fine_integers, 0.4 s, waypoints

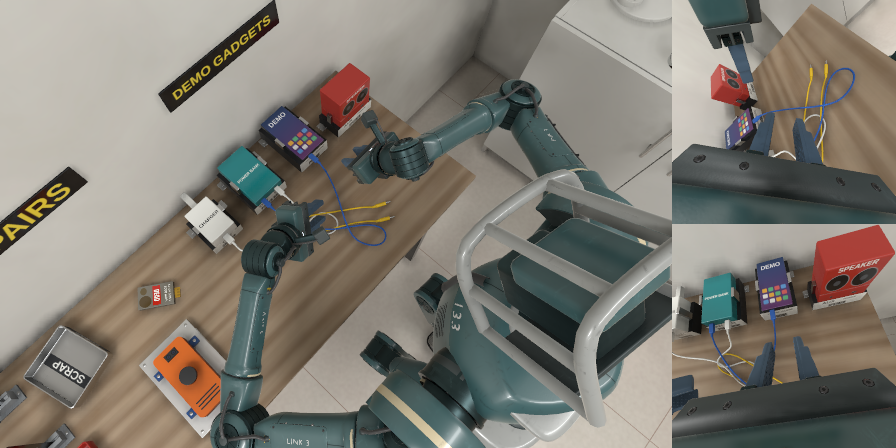R 494 -114 154, 65 1 -76, 2 -100 0, 27. L 462 32 147, 15 -78 -61, -55 45 -70, 27. Base. Camera 171 247 1053, 25 -23 -94, -73 -69 -3
49354,-11353,15392,-29420,-261,-10777,2723,46160,3158,14676,8737,-25694,13161,2720,0,0,0

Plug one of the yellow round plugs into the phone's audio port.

49334,-11377,15400,-29409,-263,-10778,2723,46164,3140,14667,8739,-25702,13154,2720,-301,-5620,0
